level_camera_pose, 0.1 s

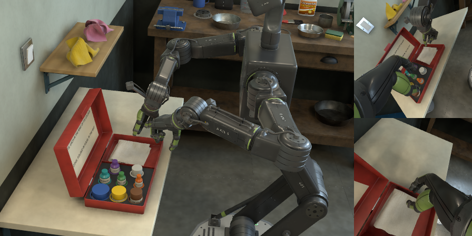R -107 1054 1567, -39 88 -27, 12 34 93, 29, tips 14 25 124, 24 69 125, 6 69 125, -10 40 66, -21 40 59. L 6 912 1296, -7 100 6, 71 10 -70, 40, tips 15 -19 124, 24 -74 125, 6 -75 125, -10 -40 66, -22 -39 60. Base. Camera 1965, 3 53 85, 100 -5 0
R473763642461588473512534593029t500500500i500500500m500500500r500500500l500500500 L502728574493600506571510430040t500500500i500500500m500500500r500500500l500500500 B500500500

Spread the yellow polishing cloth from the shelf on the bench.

R474761644461588473512534593029 Li500501500m500501500
